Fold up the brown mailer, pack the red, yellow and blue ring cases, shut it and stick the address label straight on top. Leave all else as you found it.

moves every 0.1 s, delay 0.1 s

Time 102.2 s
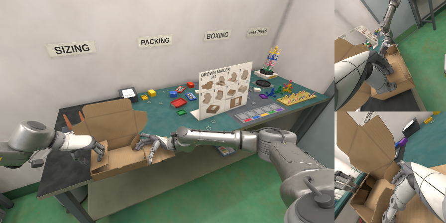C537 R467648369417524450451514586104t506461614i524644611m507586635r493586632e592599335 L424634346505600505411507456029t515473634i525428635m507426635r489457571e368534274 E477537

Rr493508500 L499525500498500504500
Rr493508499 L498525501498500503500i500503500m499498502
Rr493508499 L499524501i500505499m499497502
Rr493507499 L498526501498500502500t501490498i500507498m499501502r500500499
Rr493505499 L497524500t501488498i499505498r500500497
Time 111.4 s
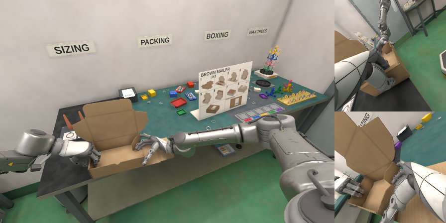C537 R466648368412526461464514592104t507472625i525644611m507587635r493587631e591589341 L418647350519598507407520470005t517461632i524440632m507440632r489452561e366552275 E477537

L497499499502499491500t499463481
Lt499463481i498515494m499514494
Lt499462481i497516493m499515492
Lt499462481
Lt498462481
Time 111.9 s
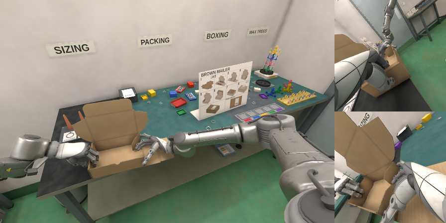C537 R466648368412526461464514592104t507472625i525644611m507587635r493587631e591589341 L417647350528595511409530471004t517460632i524440634m505440634r489452562e364558271 E477537

L500501500498499501500t496468485i498512495m502512493
L501505500497499506500t494475489i498509496m502509495
L502509500496499509500t493479492i499507498m502507497
L503514500495500510500t493482493i499506498m500505498
L503517500495500510500t493484494i500505498m500504498
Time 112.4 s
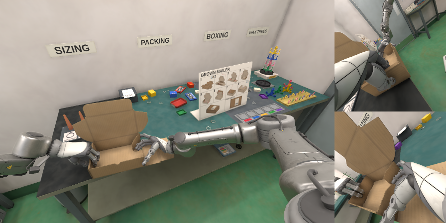C537 R466648369412526461464514592104t507472625i524644611m507587635r493587631e591589341 L417647351520598508407521469004t517460633i525440634m507439634r489453559e366553276 E477537

L503521499495500511500t501485495i499504498m499505497
L502523499495500509500t501486496i499504499m499504498
L501523499t501487496i499503499
Lt501487496
L500522498t501486496
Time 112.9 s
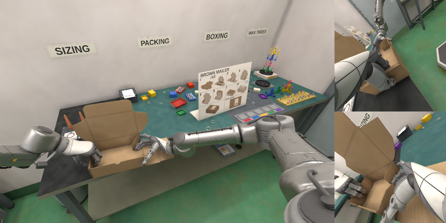C537 R465648370412526461464514592104t507473626i524644611m507587635r493588631e590590342 L417648352506600506405507469005t517462634i525441634m506440633r489454557e369548280 E477537

Lt501487496m500502499
L500522498495500499500t501487496
Lt501487496i500501500
Lt501487496m500502500
L499521498t501493498m500501500r500500502
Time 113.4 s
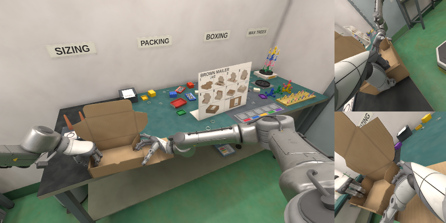C537 R465648370412526461464514592104t507473626i524644611m507587635r493588631e590590342 L417648352505600506405507469006t516463634i525441634m506441633r489454557e369548281 E477537

Lt500499500i500500499m500500499r500500501
Lt500501500m500499500
Li500499500r500500501
Lt500499499i500498500m500498500r500500501
Li500497501m500498500
Lt500501499i500494501m500494500
